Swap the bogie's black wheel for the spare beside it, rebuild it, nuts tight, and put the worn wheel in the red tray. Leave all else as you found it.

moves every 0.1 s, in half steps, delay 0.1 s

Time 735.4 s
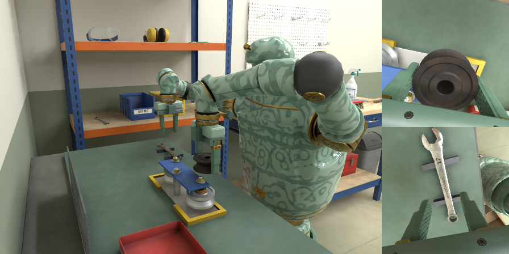C515 R476584534500600500590500543044e493548602 L509582435500600501544500410079e563514388

L452494394
L452496394
L454504396
L455514397
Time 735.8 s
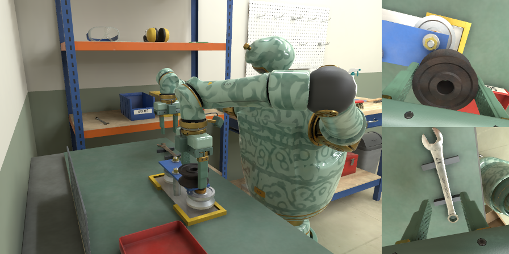C515 R476584534500600500590500543044e493548602 L500582413500600501544500410079e564521382

L456524399
L456528399
L456528402
L457528403
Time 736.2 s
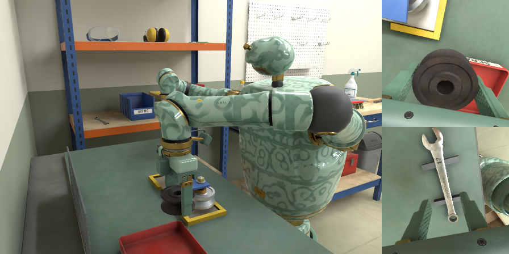C515 R476584534500600500590500543044e493548602 L491589392501600501544501410079e561530380

L460524414
L467520429
L481508458
hold
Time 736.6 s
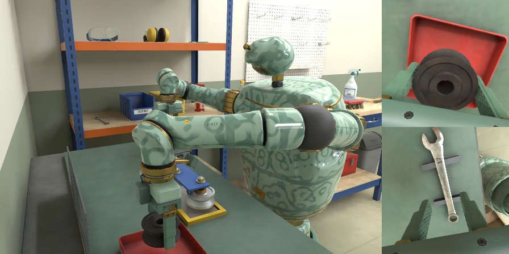C515 R476584534500600500590500543044e493548602 L484595378501600501545500411079e556537381

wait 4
L501492502
hold
hold
L501492502
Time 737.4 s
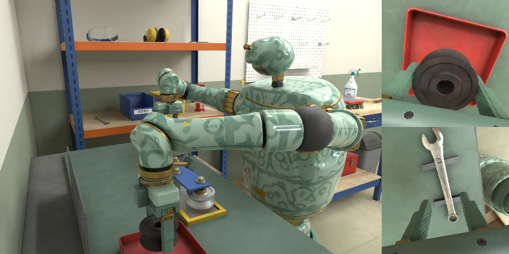C515 R476584534500600500590500543044e493548602 L484594377500600500545500410079e556537381

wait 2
L503514500
L503536500
L504546499
L502536499
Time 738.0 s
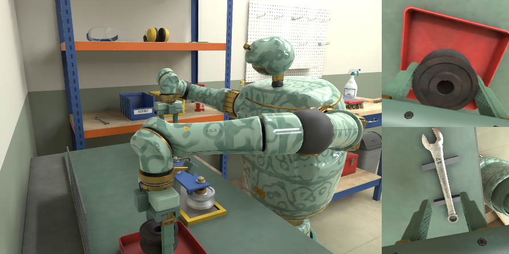C515 R476584534500600500590500543044e493548602 L484600377500600500545500411079e556541381

L503524500
L503514503
L504506502
hold
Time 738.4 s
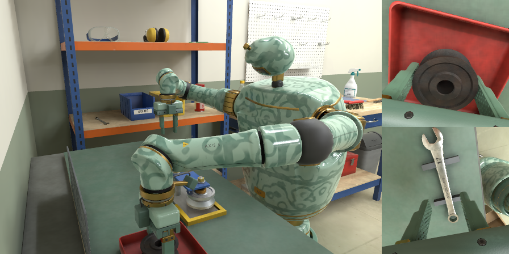C515 R476584534500600500590500543044e493548602 L484606377500600500545500410079e556543380

hold
L501502502500500500517
hold
hold
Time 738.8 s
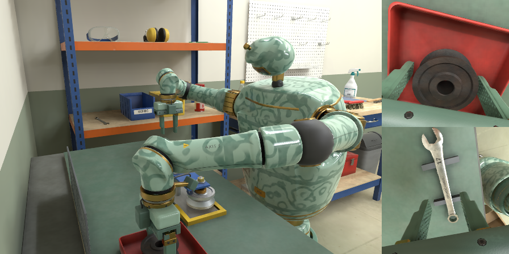C515 R476584534500600500590500543044e493548602 L484606377500600500545500411096e556543380

hold
L502494499
L502474499
L500450500
L501434502
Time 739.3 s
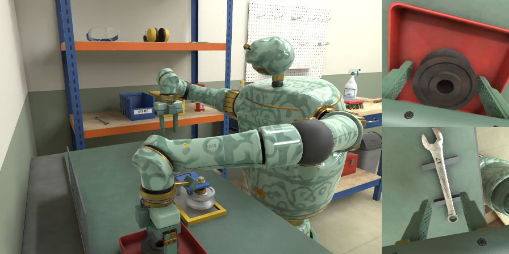C515 R476584534500600500590500543044e493548602 L484603377500600500545500411096e556541380

L507430505
L520434509e519456498
L535436515
L554440525
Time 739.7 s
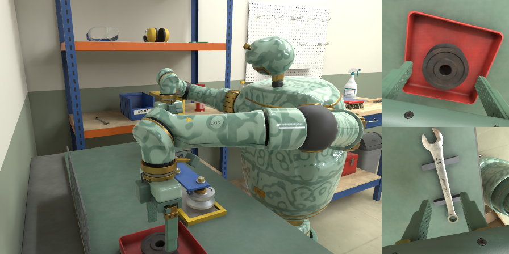C515 R476584534500600500590500543044e493548602 L487589379500600500545500410096e560533380

L568448532
L568456532
L558464527
L535480518
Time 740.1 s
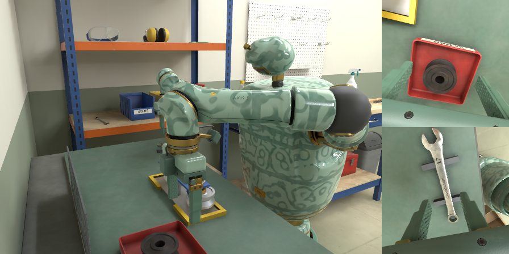C515 R477584534500600500590500543044e493548602 L499579385499600500545500410096e572525375

hold
L503500500
hold
hold
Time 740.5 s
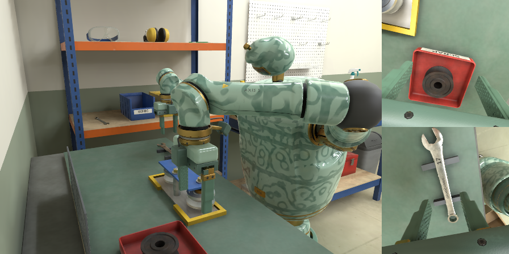C515 R476584534500600500590500543044e493548602 L502578386500600500545500410096e573525375

hold
hold
hold
hold
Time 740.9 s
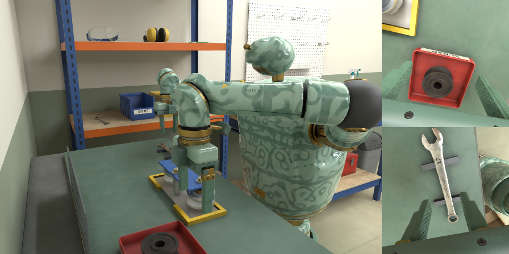C515 R476584534500600500590500543044e493548602 L502578386500600500545500410096e573525375

hold
hold
hold
hold
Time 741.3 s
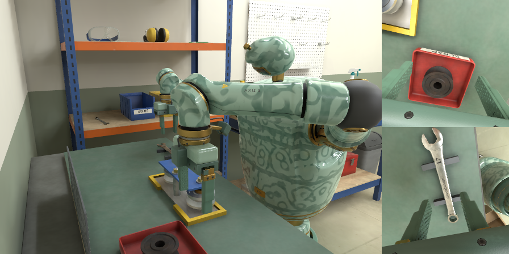C515 R476584534500600500590500543044e493548602 L502578386500600500545500410096e573525375

done
